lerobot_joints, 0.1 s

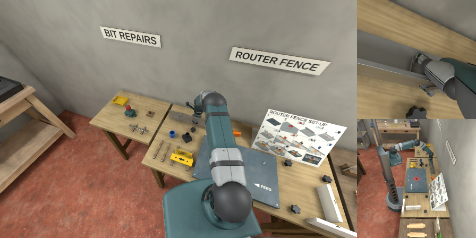R joints 9 75 64 41 46, 645 -60 35, -34 50 -80, 45 -66 -60, 0, tips 56 99 78, 21 58 90, 5 54 85. Torso joints 830. Base. Camera 16 160 925, 62 -11 -78, -17 -99 0
{"j1.pos": 9.3, "j2.pos": 75.4, "j3.pos": 63.5, "j4.pos": 41.2, "j5.pos": 46.3, "grip.pos": 0, "thumb_x.pos": 56.4, "thumb_y.pos": 99.4, "thumb_z.pos": 78.3, "index_x.pos": 21.4, "index_y.pos": 57.7, "index_z.pos": 89.7, "middle_x.pos": 5.0, "middle_y.pos": 53.7, "middle_z.pos": 85.4, "t1.pos": 829.7, "forward.pos": 0.0, "left.pos": 0.0, "turn_left.pos": 0.0}

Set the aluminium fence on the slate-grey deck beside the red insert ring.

{"j1.pos": 9.2, "j2.pos": 74.9, "j3.pos": 64.1, "j4.pos": 40.9, "j5.pos": 46.4, "grip.pos": 0, "thumb_x.pos": 64.4, "thumb_y.pos": 95.4, "thumb_z.pos": 79.3, "index_x.pos": 22.4, "index_y.pos": 52.7, "index_z.pos": 83.7, "middle_x.pos": 5.0, "middle_y.pos": 50.7, "middle_z.pos": 78.4, "t1.pos": 829.9, "forward.pos": 0.0, "left.pos": 0.0, "turn_left.pos": 0.0}
